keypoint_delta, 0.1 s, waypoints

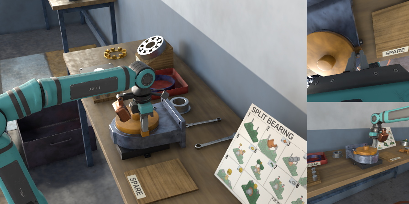R -76 924 1401, 0 100 0, 30 0 -95, 12. Camera 1054, -2 50 86, 100 5 0

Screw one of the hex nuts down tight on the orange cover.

R500500500504499488496499511
